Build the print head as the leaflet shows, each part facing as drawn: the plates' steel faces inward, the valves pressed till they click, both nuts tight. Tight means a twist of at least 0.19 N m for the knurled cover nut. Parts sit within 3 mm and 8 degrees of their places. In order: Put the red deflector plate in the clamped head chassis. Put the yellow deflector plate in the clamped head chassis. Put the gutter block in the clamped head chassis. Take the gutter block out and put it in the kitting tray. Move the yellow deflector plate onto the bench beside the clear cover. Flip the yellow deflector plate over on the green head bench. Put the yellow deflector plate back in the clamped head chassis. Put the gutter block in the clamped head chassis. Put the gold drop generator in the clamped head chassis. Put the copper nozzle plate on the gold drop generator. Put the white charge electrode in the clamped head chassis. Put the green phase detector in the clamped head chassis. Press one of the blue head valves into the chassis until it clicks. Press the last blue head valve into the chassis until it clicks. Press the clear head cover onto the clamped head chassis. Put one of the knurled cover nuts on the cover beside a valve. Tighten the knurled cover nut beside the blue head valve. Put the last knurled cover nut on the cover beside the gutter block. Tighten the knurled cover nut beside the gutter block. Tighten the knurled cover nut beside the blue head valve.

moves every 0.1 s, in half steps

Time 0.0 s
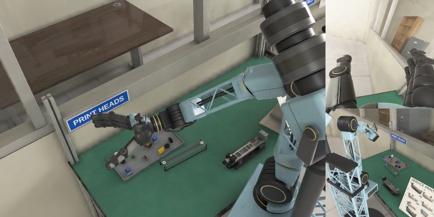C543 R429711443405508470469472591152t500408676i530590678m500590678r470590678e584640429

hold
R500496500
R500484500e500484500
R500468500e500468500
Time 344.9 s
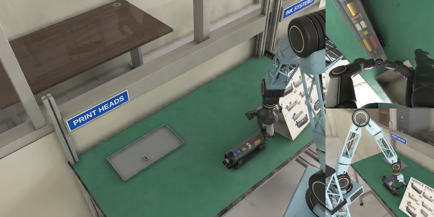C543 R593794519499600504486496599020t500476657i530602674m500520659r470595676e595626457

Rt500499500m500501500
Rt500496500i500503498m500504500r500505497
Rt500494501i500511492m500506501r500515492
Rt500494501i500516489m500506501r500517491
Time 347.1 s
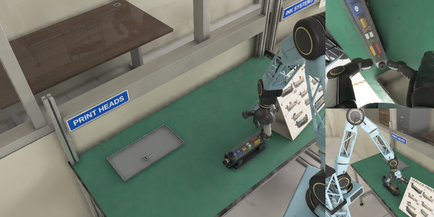C543 R588789515498600507480492598033t500471658i530620661m500527660r470623659e596622448

R404490429519474508500
R400496424512476504500i500503497
R397500425500476500500i500503497
R395506428488476493500i500503497
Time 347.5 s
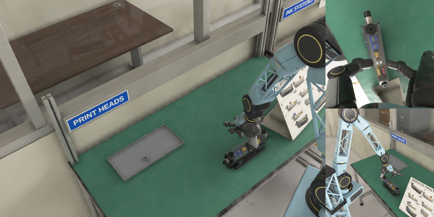C543 R564787498494599513461485591032t500472658i530618663m500527660r470623659e593619436

R404510433481476490500i500506494
R425518449484478492500
R450520466491482495500
R477512483
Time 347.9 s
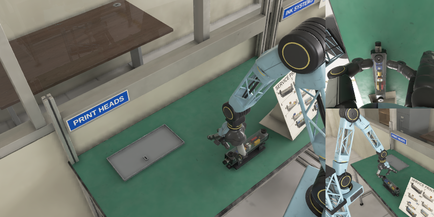C543 R550791488499600505448495585032t500471658i530618662m500527660r470623659e583622435

R493504496497498501500
R502500501
hold
hold
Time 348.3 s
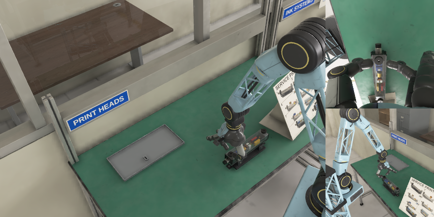C543 R549791488498600504447496585032t500471658i530619662m500527660r470623659e582622436

R503506499
R504514500499498502500
R503516499
R502512501t500501500m500498500r500502498
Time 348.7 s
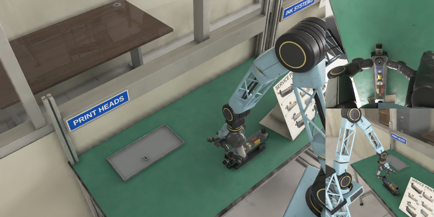C543 R550794487498600503446496584032t500471658i530619662m500526660r470623659e582623438

R500508500t500505500m500495500
Rt500508500m500491500
R500502500t500511500m500490500
Rt500502498i500505496m500494497r500501499
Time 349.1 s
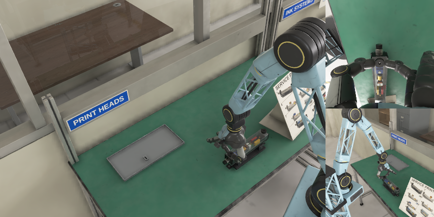C543 R550794487498600503446496584020t500477659i530619662m500521661r470622660e581623439

Rt500507495i500502498m500486491r500498501
Rt500512491i500497502m500477484r500495504
Rt500514492i500493505m500476485r500493505
R500500500500506500500t500515492i500494504m500475486r500495504
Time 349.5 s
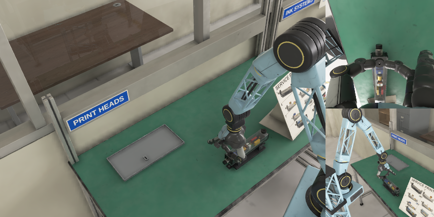C543 R550795487498600503447496585018t500478656i530611668m500519659r470611668e581623439

R500500500500526500500t500515493i500497502r500496502
R500500500500548500500r500499501
R500500500500558500500i500502499r500499501
R500500500500556500500r500495503
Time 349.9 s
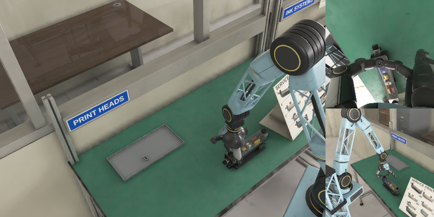C543 R550795488499600503478496598017t500478657i530606672m500519659r470610669e578624437

R500500500500536500500r500498501
hold
R500502500500504500500
hold
hold
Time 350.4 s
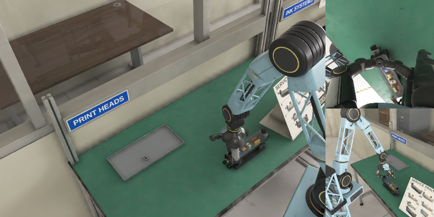C543 R550794488499600504489496599017t500478657i530608670m500519659r470602674e577624436

R500502500499524497500
R500502500499544497500
R498502499500536500500
hold
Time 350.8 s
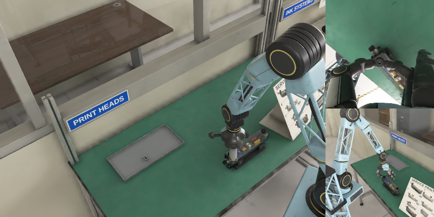C543 R550794488500600504509496600018t500478657i530608670m500519659r470602674e575624434

hold
Rt500512494m500481490r500504497
Rt500504498m500493497r500502499
Rt500499500m500499500r500501500
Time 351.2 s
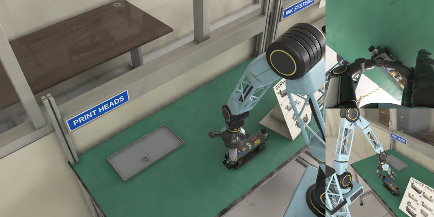C543 R550794487500600504510496599018t500478657i530608670m500519659r470602674e575624434

Rm500501500
Rt500499500
Rt500499500r500499500
Rt500497500i500503498m500503500r500504498
Rt500494501i500507495m500505501r500510493
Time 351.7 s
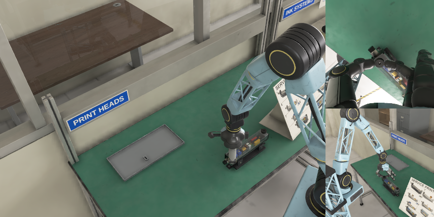C543 R550795487500600504510497599024t500475657i530610669m500522659r470604673e574624434

Rt500494501i500507495m500506501r500515490
Rt500497501i500506495m500504501r500513491
Ri500506495m500501500r500512491
Rt500501500
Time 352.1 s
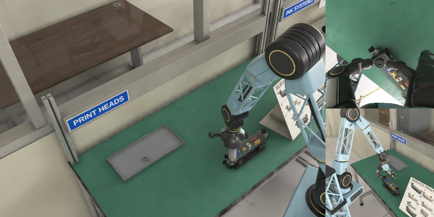C543 R550795488500600503510497599032t500471658i530615666m500526660r470620661e574624434

Ri500507494r500505495
Ri500506495r500504497
hold
Ri500505496
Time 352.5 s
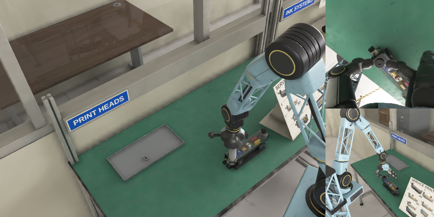C543 R550795488500600503510497599031t500472658i530618663m500526660r470624658e574624434

Ri500505496r500501499
Ri500505496
Ri500505496
hold
hold
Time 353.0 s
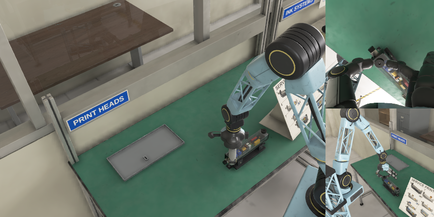C543 R550795488500600503510497599031t500472658i530623658m500526660r470625657e574624434

R500496500t500498500i500502498m500501500
R500492500
R500484500
R500476500m500502500
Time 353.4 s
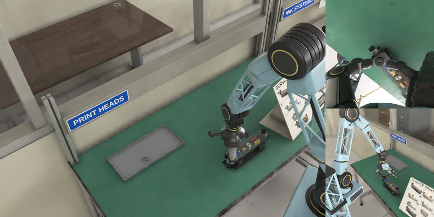C543 R550792488500600504510497599034t500470658i530623659m500527660r470625657e575624433

R500458500500502500500t500495500m500505500
R502440501500506500500t500492502m500508502
R510416507498518499500t500489507m500510507
R516402513498534499500t500491509m500509509
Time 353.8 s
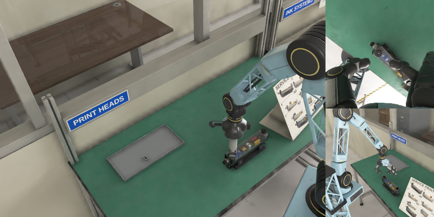C543 R551778488500600503520497598052t500462662i530623659m500537665r470625657e585619425

R527402521498548499500
R536412526496558500500
R539434530496564500500t500498502
R538460527496562500500
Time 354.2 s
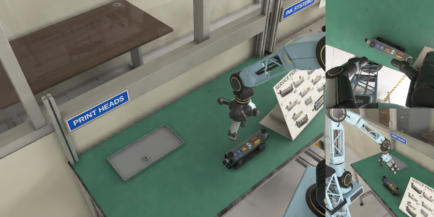C543 R559761494499600501559500581060t500457668i530623659m500541669r470625657e600614418

R525494518496546498500t500500499
R510520510498526499500
R501522503
hold
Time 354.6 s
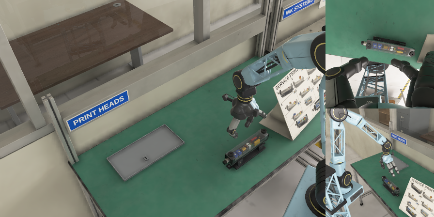C543 R561763495500600500572501570060t500457667i530623659m500540669r470625657e598615420

hold
hold
hold
hold
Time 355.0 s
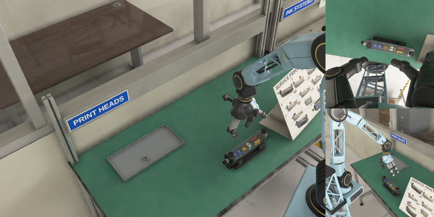C543 R561763495500600500571501570060t500457667i530623659m500540669r470625657e598614420

hold
hold
hold
hold
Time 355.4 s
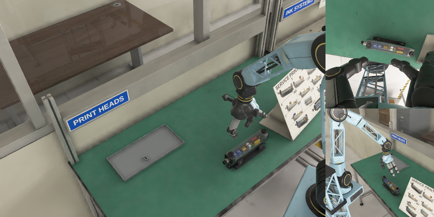C543 R561763495500600500571501570060t500457667i530623659m500540669r470625657e598614420

hold
hold
hold
hold
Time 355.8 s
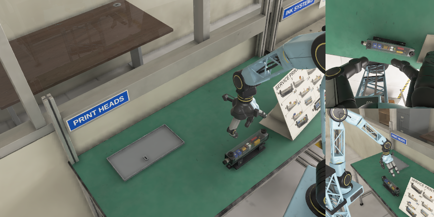C543 R561763495500600500571500570060t500457667i530623659m500540669r470625657e598614420

done
